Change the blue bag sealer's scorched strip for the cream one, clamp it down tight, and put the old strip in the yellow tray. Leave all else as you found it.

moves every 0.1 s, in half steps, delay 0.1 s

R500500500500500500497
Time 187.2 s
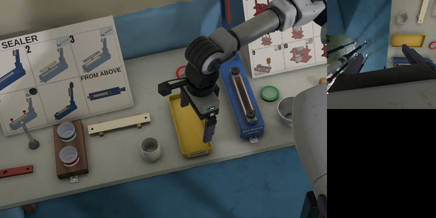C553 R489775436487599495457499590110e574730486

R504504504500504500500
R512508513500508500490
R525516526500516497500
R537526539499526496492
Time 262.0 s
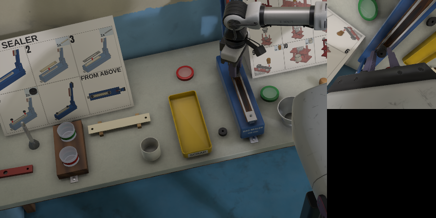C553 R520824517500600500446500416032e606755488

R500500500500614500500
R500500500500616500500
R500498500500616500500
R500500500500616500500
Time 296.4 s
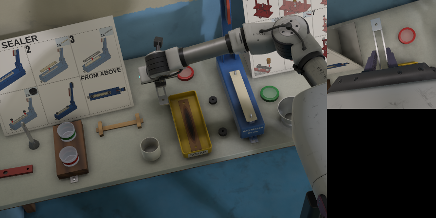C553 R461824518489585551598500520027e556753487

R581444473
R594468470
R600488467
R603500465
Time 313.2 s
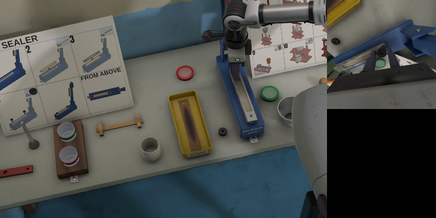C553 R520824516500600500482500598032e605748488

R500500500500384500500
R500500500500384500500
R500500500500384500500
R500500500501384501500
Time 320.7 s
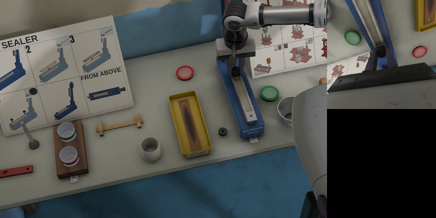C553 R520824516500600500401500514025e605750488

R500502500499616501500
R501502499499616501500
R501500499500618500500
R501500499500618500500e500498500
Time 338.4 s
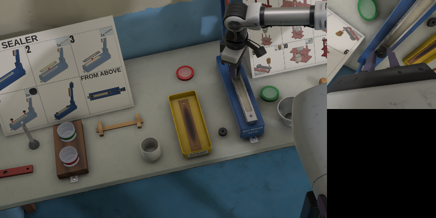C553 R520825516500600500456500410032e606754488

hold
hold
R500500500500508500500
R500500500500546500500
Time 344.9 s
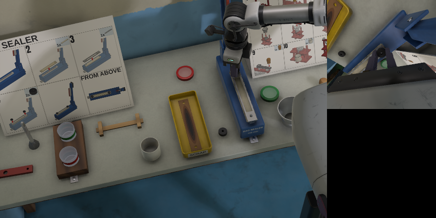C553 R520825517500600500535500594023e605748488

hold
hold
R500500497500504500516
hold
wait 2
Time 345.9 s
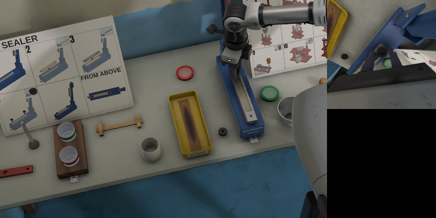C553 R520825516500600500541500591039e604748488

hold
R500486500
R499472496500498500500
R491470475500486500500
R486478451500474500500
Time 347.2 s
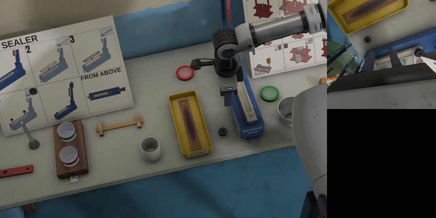C553 R511820485500600500490500600039e600743488

R487552453500464500500
R491562465500466500500
R495556480500474500500
R496540490500484500500
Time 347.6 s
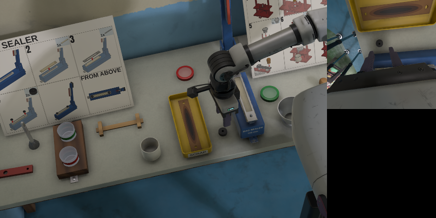C553 R508829475500600500464500593042e595748490

R499522499
R500508500
hold
hold
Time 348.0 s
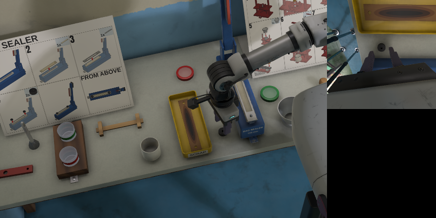C553 R508835473500600500458500591042e593751490

R500504500500494500500
R500510500500488500496
R500520500500482500500
R500526500500476500494
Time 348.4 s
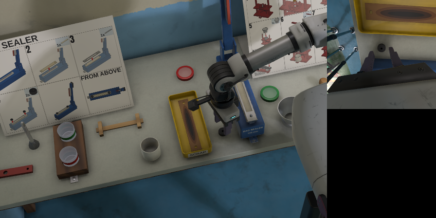C553 R508836473500600500453500588042e593752490

R500530500500472500500
R500528500500472500500
R499524499500478500500
R499516499500484500500
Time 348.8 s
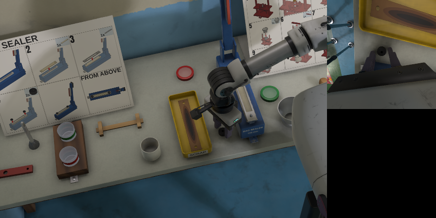C553 R508842473500600500437500578036e592755491

hold
hold
R501500501500500500500
R501500501500500500464
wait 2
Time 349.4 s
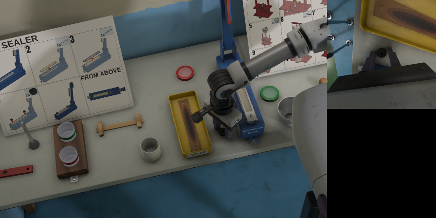C553 R508844473500600500433500574036e592756491

hold
hold
hold
hold
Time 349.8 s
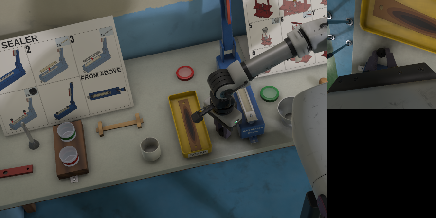C553 R508844473500600500433500574024e592756491

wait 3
R500490500
R500480500500496500500
R503466500500488500500
R506458500500478500500
R508448500500470500500
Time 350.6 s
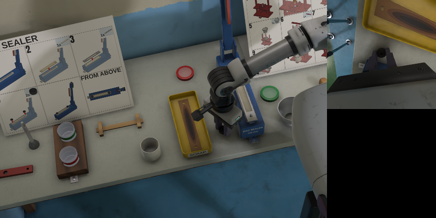C553 R508838473500600500429500570024e594752490

R510444499500466500500
R511442501499466499500
R511444501499464499500
R517448501500464500500
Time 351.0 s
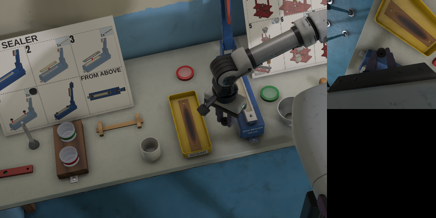C553 R510828473500600500416500554024e596747489

R523454501500464500500
R528464502500464500500
R535472501500464500500
R545482503500464500500
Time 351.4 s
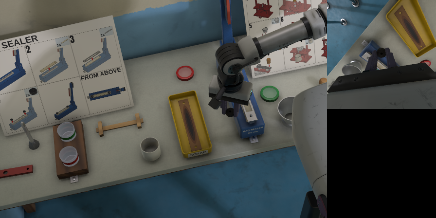C553 R514819474500600500405500530024e602742488

R552492504500466500500
R552500504501468499500
R545506503500470497500
R531514502499478499500
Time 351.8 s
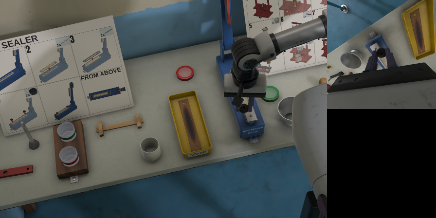C553 R524816474499600500400499506024e613741484

R514520501500488500500
R503516500500494500500
R500506500
hold
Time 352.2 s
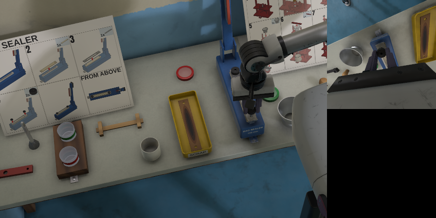C553 R528820475500600500400500494024e617743483

hold
R500506500
R500512500
R500512500
R500510500
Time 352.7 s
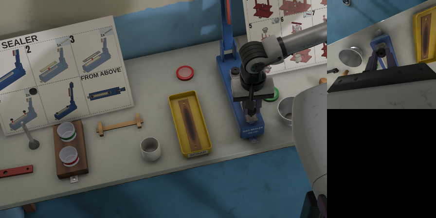C553 R528821475500600500400500494024e617743483

R500510500
R500510500
R500510500e501510501
R500510500e500516503
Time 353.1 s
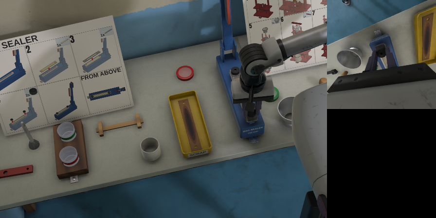C553 R528823475500600500400500494024e617744484

R500506500e501508501
hold
hold
hold
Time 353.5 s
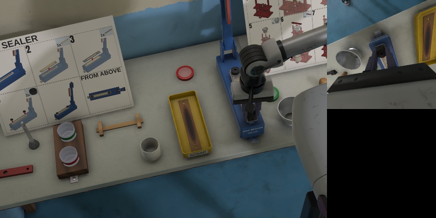C553 R528824475500600500400500494023e616746484

R501504499500544500500
R501504499500588500500
R501504499500610500500
R501504499500610500500
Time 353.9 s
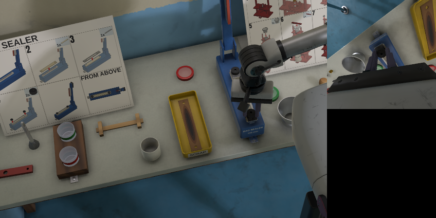C553 R528824475500600500403500523023e616745484

R501504499499612501500
R501504499499612501500
R501504499500612500500
R501504499499610499500
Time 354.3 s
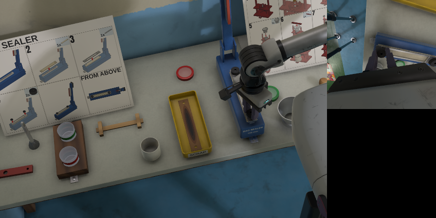C553 R528824475500600500457500590023e616743484

R501504499497610500500
R501504499500612500500e499502501
R501504499499612501500
R501504499499612501500
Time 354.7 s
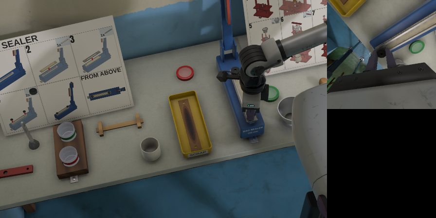C553 R528824475500600501524499597023e616742484

R501504499497612500500
R501504499497612500500
R501504499499612501500
R501504499499612501500
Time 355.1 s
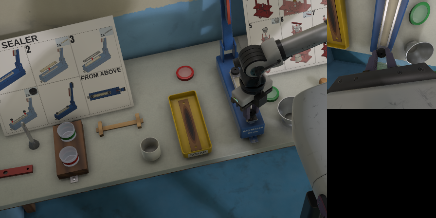C553 R528824475500600500591500542023e615740483

R501504499499610501500
R501504499499610501500
R501504499499612501500
R500504497499612501500
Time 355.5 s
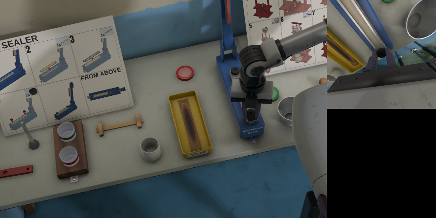C553 R528824475500600500594500466023e614738483

R500504497499612501500
R500504497499604501510
R501504499499568501509
hold
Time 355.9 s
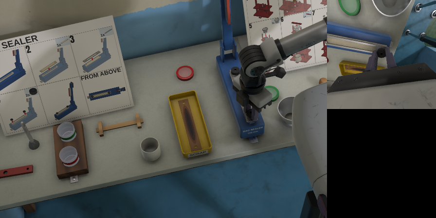C553 R528824475500600500546500411023e614736483

hold
R499500499500494500500
R499500499500454500500
R500500500500412500500
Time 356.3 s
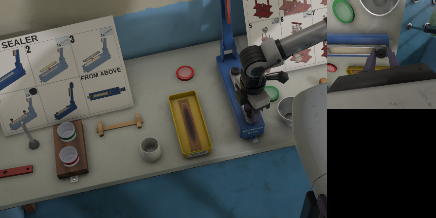C553 R528824475500600500543500410032e614736483

R501500501500390500500
R500500500500384500500
R500500500500384500500
R500500500500384500500
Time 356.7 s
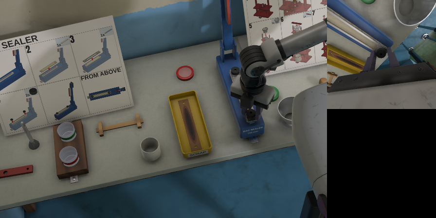C553 R528824475500600499595500470032e615739483

R501500501501384501500
R499500501501384501500
R499500501503384500500
R500498500501384499500e501512501
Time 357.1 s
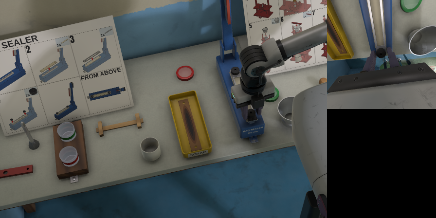C553 R528824475500600500591500540032e615740483

R500498500500384500500
R500500500500384500500
R500500500500384500500
R499500499500384500500
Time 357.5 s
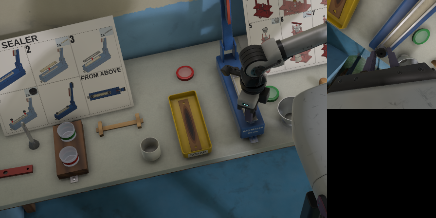C553 R528824475500600500532500595032e616742484

R500500500500384500500
R500500500501384499500
R500500500501384499500
R500500500500384500500
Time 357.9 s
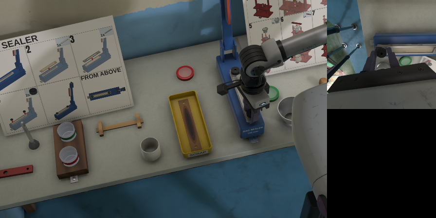C553 R528824475500600500451500587032e616744484

R500500500500384500500
R500500500500384500500
R500500500500382500500
R500500500500384500500
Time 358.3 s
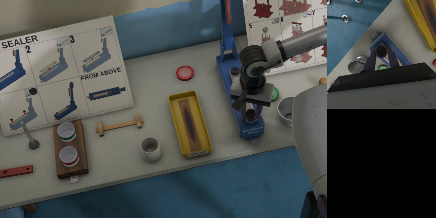C553 R528824475500600500403500522032e616745484

R500500500500384500500
R500500500500384500500
R501500501500384500500
R500500500503384500500
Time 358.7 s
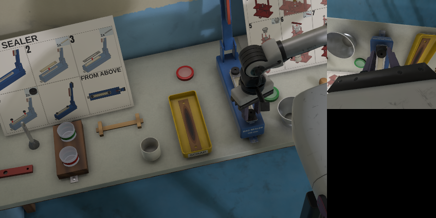C553 R528824475500600499418500443032e617746484

R500500500503384500500
R500500500500392500500
R500500500499430499500
R500500500500472500500
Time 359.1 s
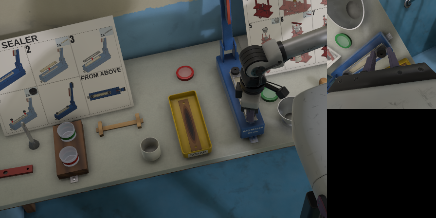C553 R528824475500600500493500400032e617747484

hold
R500500500500500500468
hold
hold
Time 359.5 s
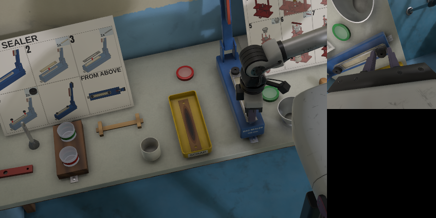C553 R528824475500600500498500400030e617747484

hold
hold
hold
R500500500500546500500
R500500500500594500500e500500500
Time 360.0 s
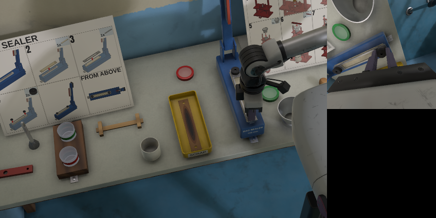C553 R528824475500600500498500400025e617747484

R500500500500616500500
R500500500500616500500
R500500500500616500500
R500500500499616501500
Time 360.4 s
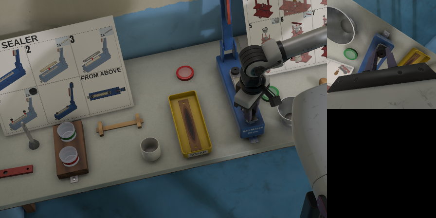C553 R528824475500600500432500427025e617746484

R500500500499616501500
R500500500499616501500e500502500
R500500500499616501500
R500500500499616501500
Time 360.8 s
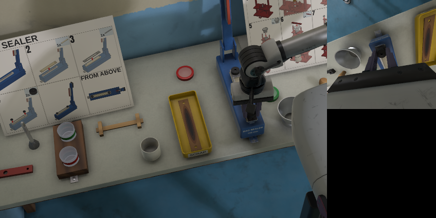C553 R528824475500600500400500501025e616745484

R501500501499616501500
R501500501499616501500
R503500500500616500500
R503500500500616500500
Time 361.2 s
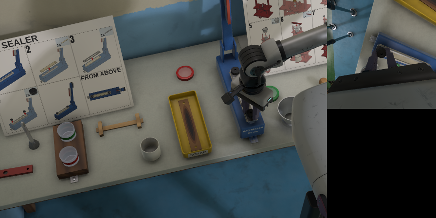C553 R528824475500600500434500575025e616744484

R503500500500616500500
R503500500500618500500
R501500499500618500500
R501500499500616500500
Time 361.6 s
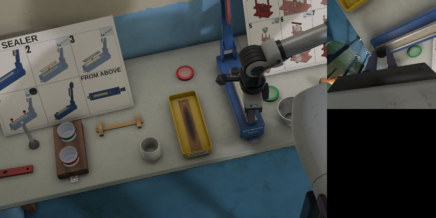C553 R528824475500600500511500599025e616742484

R501500499500616500500
R501500499500616500500
R501500499499616501500e503494497
R501500499499616501500
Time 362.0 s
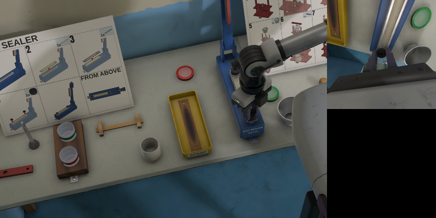C553 R528824475500600500581500559025e615740484

R501500499499616501500
R501500499499616501500
R501500499499616501500
R500500497499616501500e499494499
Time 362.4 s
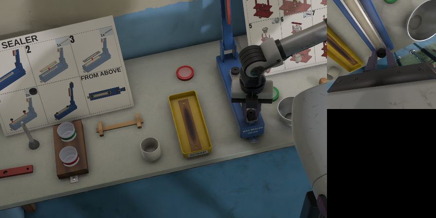C553 R528824475500600500598500480025e614738483

R500500497499616501500
R500500497499610501510
R500500497499570501507
R499500499499528501500
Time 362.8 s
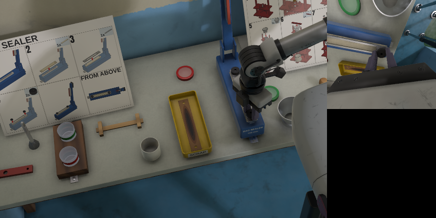C553 R528824475501600500546500411025e614736483

hold
R500500500500492500500
R500500500500452500500
R500500500500410500500
